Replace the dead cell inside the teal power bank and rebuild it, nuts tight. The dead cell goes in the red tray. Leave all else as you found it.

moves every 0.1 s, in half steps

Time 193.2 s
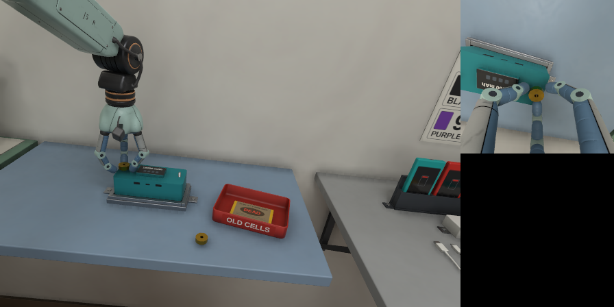C526 R449583398500600500403500525031t500476646i521512647m480511646e428486321

R500500500502382499500
R500500500502380499500t500505500i495497500m504498500
R502500499500380500500
R502500499500390500500i495497500
R500500500500430500500t500499500i496498500m504498500
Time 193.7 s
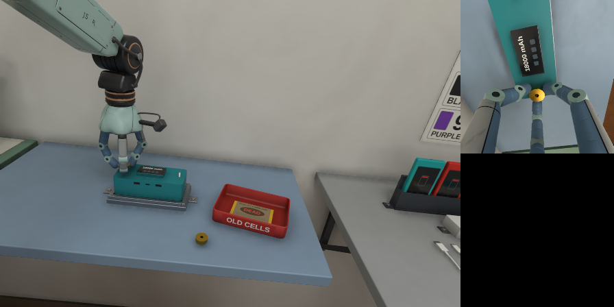C526 R449583398500600500443500418023t500480647i517510647m483510646e428486321

R499500498500476500500t500503499i496498498m503498499
Rt500507497i492494495m507496496
Rt500509496i491494494m508496495
R500500500500508500500t500509497i491494495m508496496
R498498501500550500500t500508497
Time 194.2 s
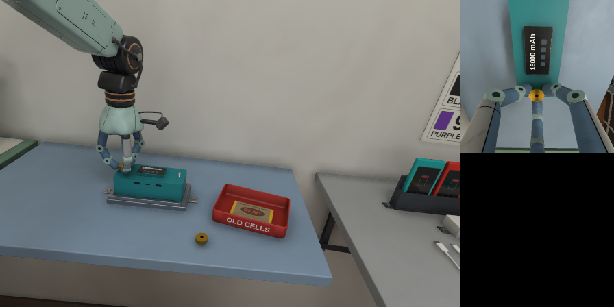C526 R449583398500600500451500413020t500481646i515509646m485509645e428486321

R498498501500594500500m507495497
R498498501500614500500i490494495m507494496
R499498503500618500500t500510496i489494494m509493495
R499498503500620500500i487493494m510493495
R501498502500620500500t500511495i487493493m510492494
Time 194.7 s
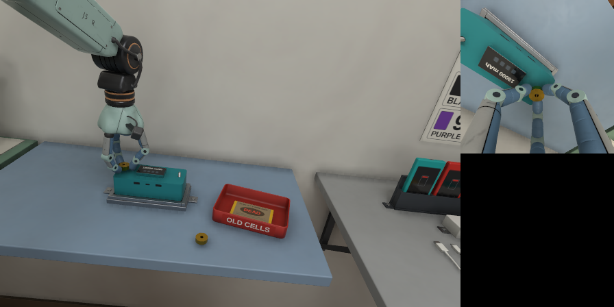C526 R449583398500600500400500497019t500481646i515509646m486509645e428486321

R500498500500618500500
R501498502500620500500
R501498502500618500500
R501498502500618500500
R501498502501620502500
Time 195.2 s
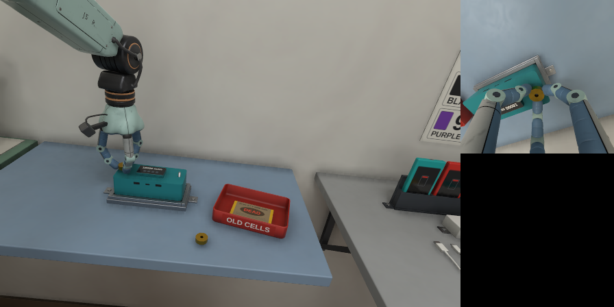C526 R449583399500600500453500588019t500481646i515509646m486509645e428486321

R500498500501618502500
R500498500500618500500
R500498500500620500500
R502498499500620500500
R502498499500620500500
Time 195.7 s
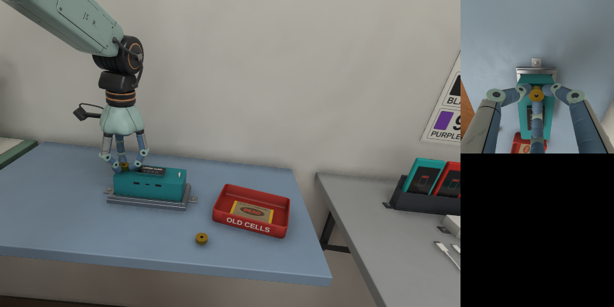C526 R449583398500600500549500587019t500481646i514509646m485509646e428486321

R500498500500618500500
R500498500500620500500
R500498500500618500500
R500498500500620500500
R499498498500618500500
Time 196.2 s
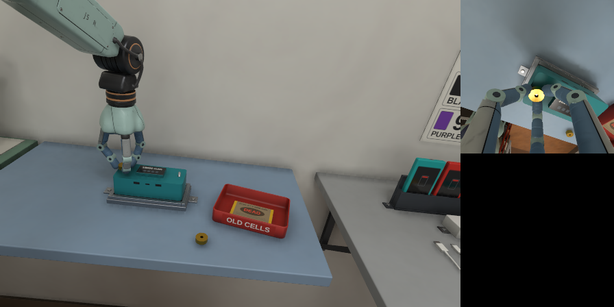C526 R450583398500600500600500494019t500481646i514509646m485509646e428486321

R499498498500620500500
R500498500500620500500
R500498500500620500500t500509496i491494496m508494496
R499498498500618500500t500503499i497498499m503498499
R499498498500604500500t500499500i501501500m499500500
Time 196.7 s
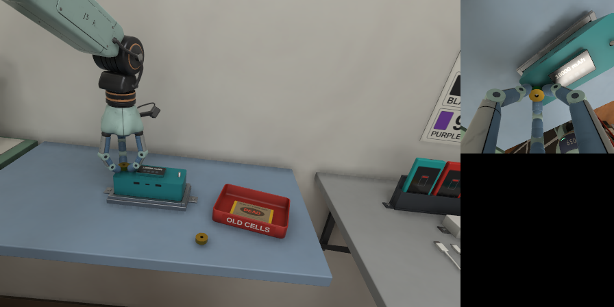C526 R449583398500600500538500408020t500481646i514510646m485509646e428486321

R500498500500520500500t500497500i503502500m497501500
R501498502500432500500t500496500m497501500
R501500502500390500500
R502502499500380500500i502501500m498501500
R502500499502380499500i503501500m498501500
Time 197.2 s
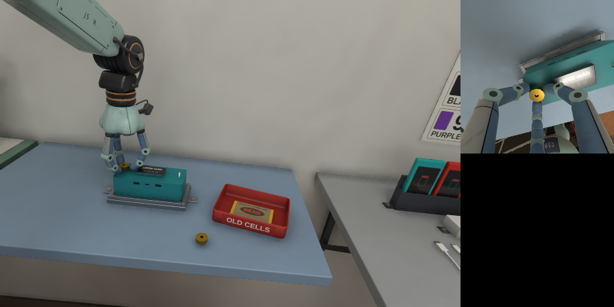C526 R449583398500600500561500421027t500477647i517512646m482510646e428486321

R501500502502380499500
R501500502500380500500i502500500
R501500502500382500500m499501500
R499500503500382500500
R498500501500382500500i501500500
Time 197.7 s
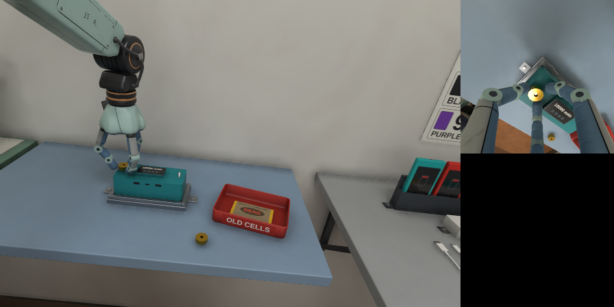C526 R450583398500600500595500532031t500476647i520512646m480512646e428486321

R498500501500382500500
R500500500500380500500
R498500501500382500500
R498500501500380500500
R498500501500382500500
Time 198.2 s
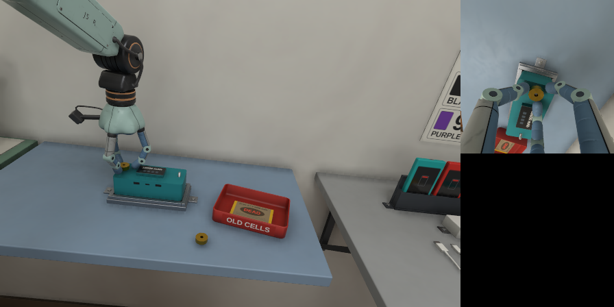C526 R449583399500600500513500599031t500476647i521512647m480512646e428486321

R500500500500382500500
R499500498500380500500
R499500498500382500500
R497500499500380500500
R497500499500380500500
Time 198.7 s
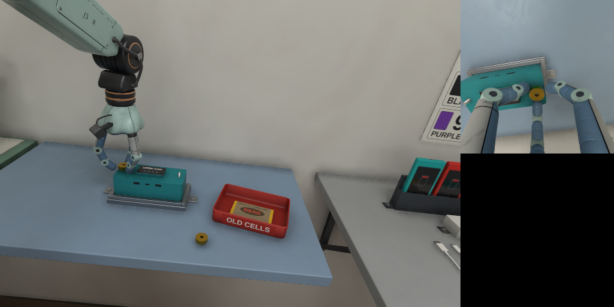C526 R449583398500600500417500555031t500476647i521512647m480512646e428486321

R499500498500380500500
R502500499500382500500
R502500499500382500500
R499500498500382500500t500505500i496497500m503498500
R499500498502382499500
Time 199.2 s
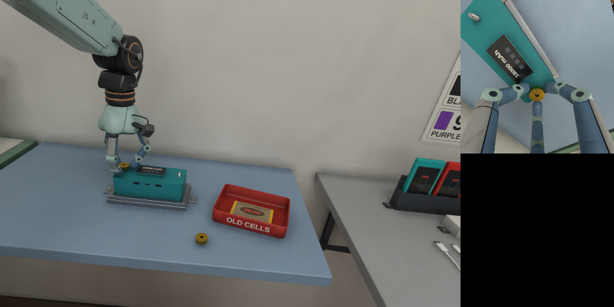C526 R449583398500600499414500449030t500477647i520512647m480512646e428486321

R502500499503388501500t500505500m503498500
R502500499500430500500t500500499i496498500m503498500
R500500500500476500500t500499500i496498500m503498501
Rt500503499i498499499m501499499
R500500500500500500500t500507498i494497497m505497497
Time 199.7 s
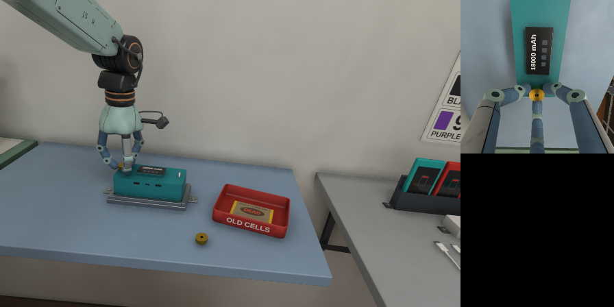C526 R449583398500600500452500412023t500479647i517509647m484509647e428486321

R500502500500508500500t500509497i491495495m508496496
R498500501500550500500i490495495m508495496
R497500499500594500500
R498500501500616500500t500508497i490495495
R498500501498620501500t500509496i488494494m509494495
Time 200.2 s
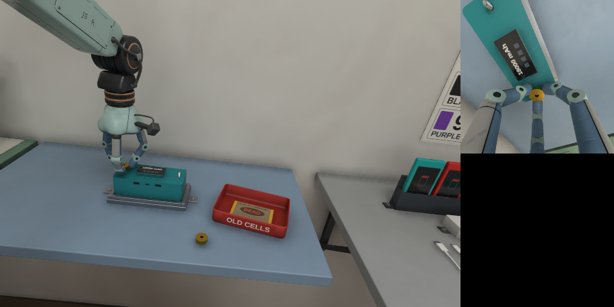C526 R449583398500600500417500444020t500482647i516509646m485509646e428486321

R498500501498618501500t500511495i487494493m510493494
R499500503500618500500m511493494
R499500503500618500500
R499498503500620500500i486494493
R501498502500620500500
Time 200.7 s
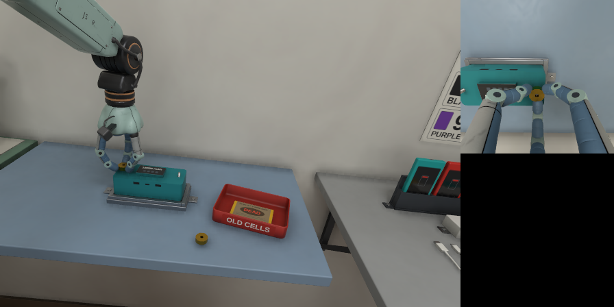C526 R449583398500600500420500559020t500482646i516509646m485509645e428486321

R501500502500618500500
R501500502500620500500
R501498502500620500500
R501498502500620500500
R503498501500620500500
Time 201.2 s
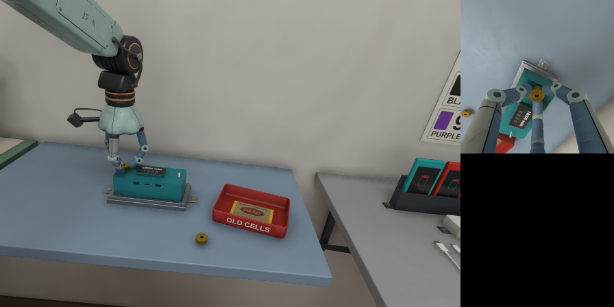C526 R449583398500600500518500598020t500482646i515509646m485509645e428486321

R503498501500620500500
R503500501500618500500t500511495m509493495
R502500499500620500500
R502498499500618500500
R502498499500620500500
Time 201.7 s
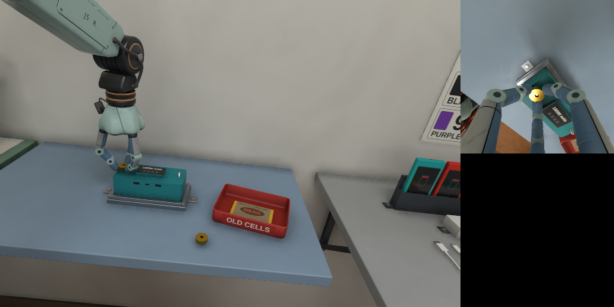C526 R449583398500600500596500527020t500482646i515509646m485509645e428486321

R502498499500620500500
R501498497500618500500
R501498497499618498500
R499498498499620498500
R499498498500620500500t500509496i490496495m508495496
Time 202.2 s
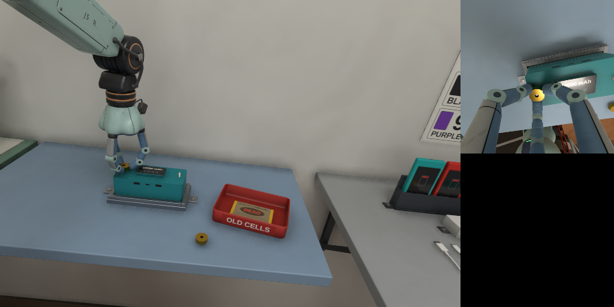C526 R449583398500600500574500433020t500482646i515509646m485509646e428486321

R499498498500618500500t500503499i497498499m503498499
R497498499500602500500t500499500i501500500m499500500
R498498501500520500500t500496500i503501500m497501500
R500500500500432500500t500496500i503502500m496501500
R500500500500390500500
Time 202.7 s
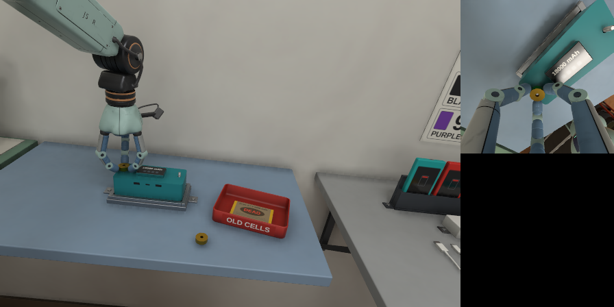C526 R449583398500600500532500405026t500479646i518510646m482510646e428486321

R500500500500382500500t500498500
R503500501500380500500i501501500m499501500
R503500501500380500500t500499500i501501500m499501500
R501500502502380499500
R499500503502382499500
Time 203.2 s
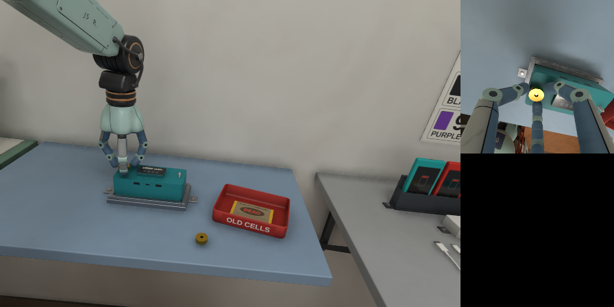C526 R450583398500600500599500487031t500477647i520512647m480512646e428486321

R498500501500382500500
R500502500500382500500
R501500502500380500500
R499500503500380500500
R498500501500382500500
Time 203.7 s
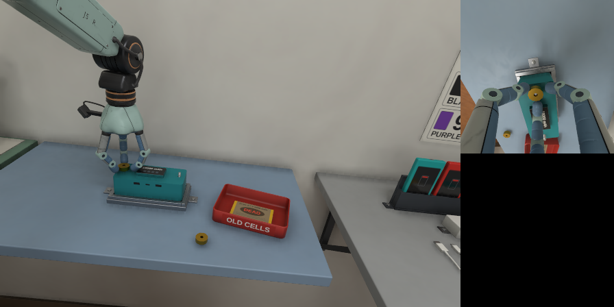C526 R449583399500600500554500584031t500476647i520512647m480512646e428486321

R498500501500382500500
R498500501500380500500
R497500499500380500500
R499500498500382500500
R499500498500382500500
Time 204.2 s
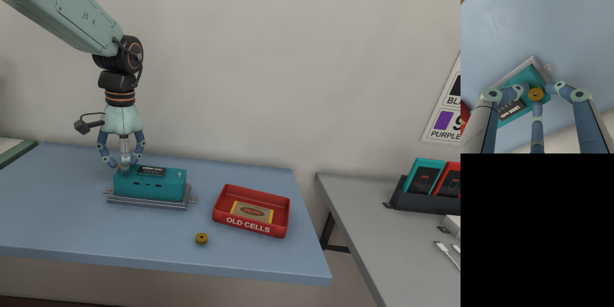C526 R449583398500600500448500586031t500476647i520512647m480512646e428486321

R500500500500382500500
R500500500500382500500
R499500498500380500500
R499500498502380499500
R499500498502382499500
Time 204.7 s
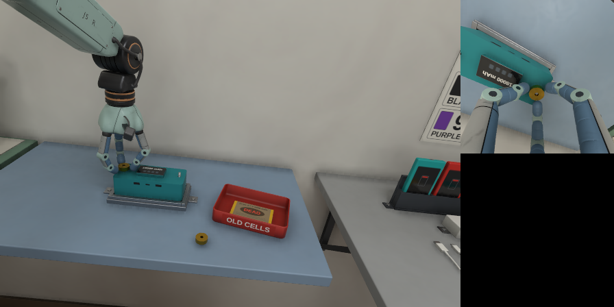C526 R449583398500600500400500502031t500476647i520512647m480512646e428486321

R501500497500382500500t500505500i496497500m503498500
R502500499500380500500
R502500499500388500500t500505500i496497500
R500500500500430500500t500504500i496498500m503498501
Rt500500499i500500499m503498501
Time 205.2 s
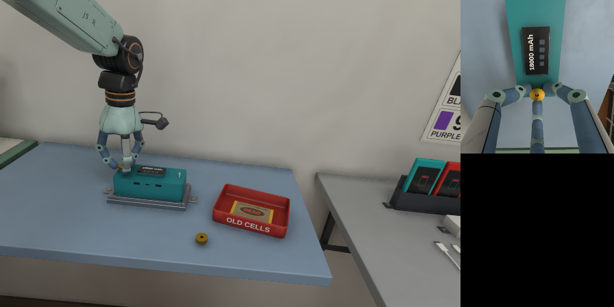C526 R449583398500600500450500413023t500480647i517510647m483510646e428486321

R498500501500496500500t500502499i498499499m500499500
Rt500506498i493496497m505497497
Rt500510497i489493495m508495495
R499500498500508500500t500510496i487492494m510494495
R499500498500544500500t500514493i483490490m515491491
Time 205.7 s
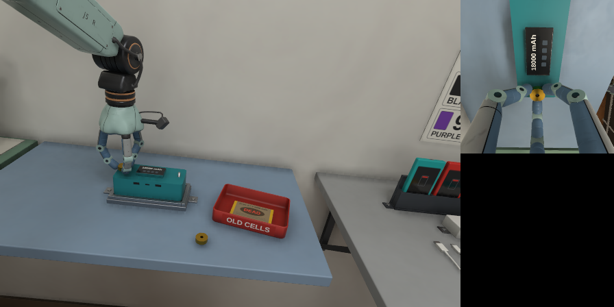C526 R449583398500600500450500413020t500482647i516509646m484509646e428486321

R497500499500580500500t500516492i480489488m518490489
R498500501500598500500t500518490i477488486m520488487
R498498501500602500500t500520489i475488484m522487485
R498498501500604500500
R496498502500602500500
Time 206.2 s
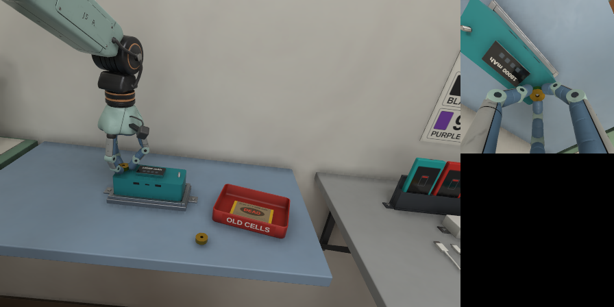C526 R449583398500600500402500482018t500483646i516507646m486509645e428486321

R496498502500602500500m521486486
R497500504500604500500
R499500503500604500500
R499498503500604500500
R499498503500602500500
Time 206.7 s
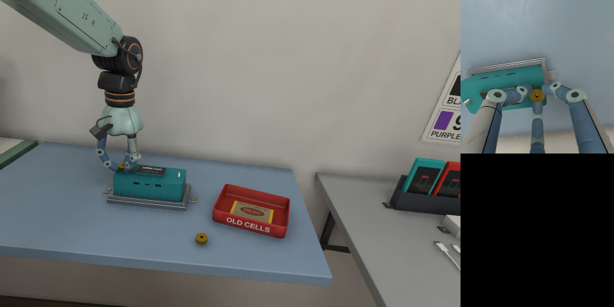C526 R449583398500600500429500570018t500483646i516507646m485509645e428486321

R499500503500600500500
R499500503500594500500i474490485m521486486
R501500502500586500500
R502500504500576500500
R502500504500570500500
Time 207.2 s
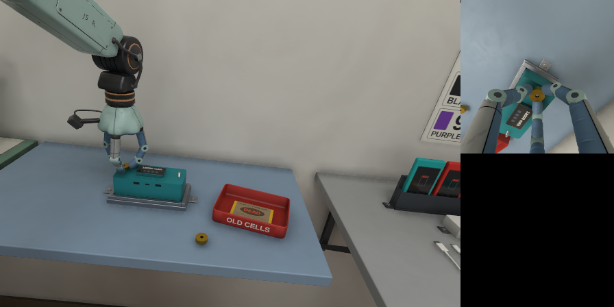C526 R449584398500600499498501600018t500483646i515508646m485509645e428487321

R501500502502564499500
R503500501502560499500
R504500503500560500500
R504500503500560500500
R503500501500560500500
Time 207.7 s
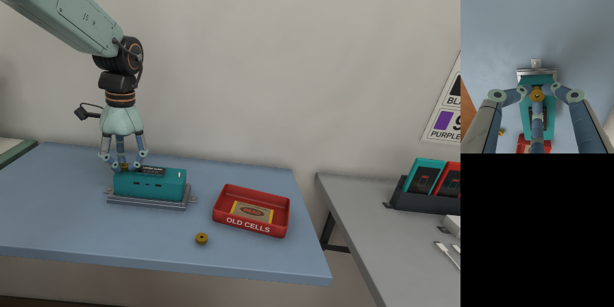C526 R449584398500600499554500584018t500483646i515508646m485509645e428487321

R503500501500562500500
R503500501500562500500
R503500501502560499500
R503500501502560499500i474492485m520484486
R502500499500560500500
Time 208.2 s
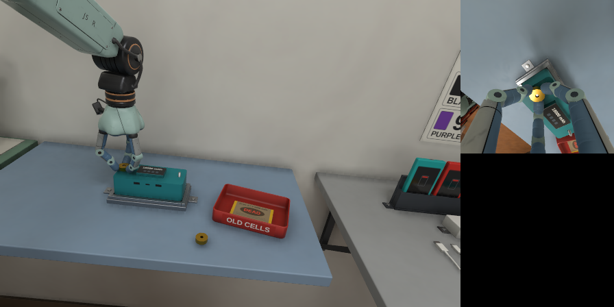C526 R449584398500600500591500542018t500483646i516506646m486511645e428486321

R502500499500562500500i472494485m519482486
R502500499500558500500
R502498499500544500500i471495484m518480485
R502500499500530500500
R502500499500522500500i471495484m516478486
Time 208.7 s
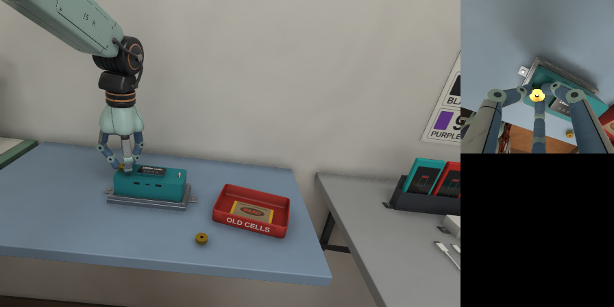C526 R449584398500600500600500495018t500483646i516507646m488512645e428486321

R502498499500520500500
R500500500500496500500i475490484m514477486
hold
hold
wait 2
R500498500t500513494i484492492m512486492
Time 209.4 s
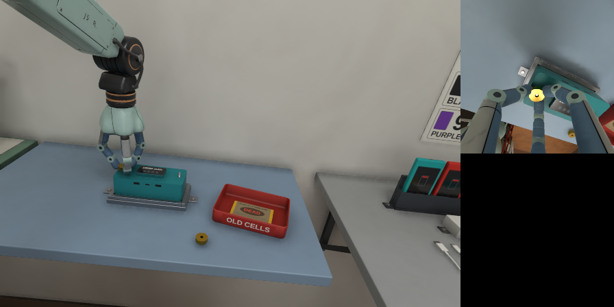C526 R449584398500600500600500492018t500482646i513510646m487511645e428486321

R500496500t500503499i496498499m502496499
Rt500499500i501501500m499501500
R500496500t500497500i503502500m497501500
R500494500t500494499i506504499m494502499
R500494500t500493499i507503499m492501500
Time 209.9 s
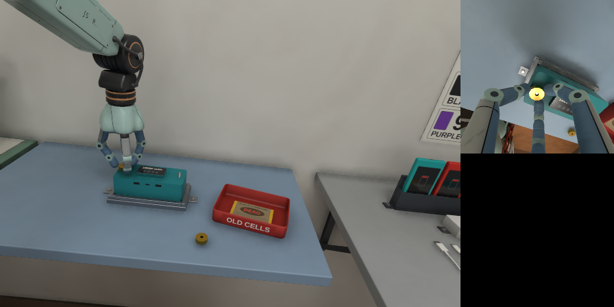C526 R449583398500600500600500491028t500477646i518512646m483513645e428486321

R500492500t500495500i506502500
R500490500t500498501m496500501
R500484500i501500501
R503480496500496500500
R521482484500480500500
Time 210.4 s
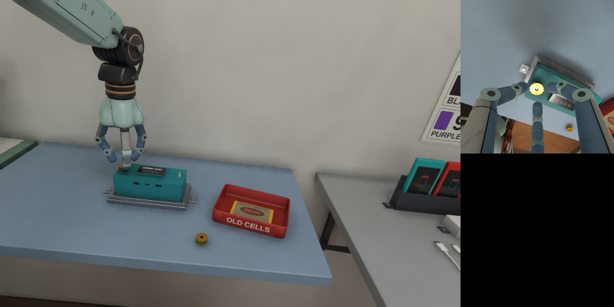C526 R450579398500600500600500492036t500474647i522514646m478513646e428485320

R543484470500460500500i500499500
R568490453500438500500
R586496441500420500500
R592500435500414500500
R596500433499412498500
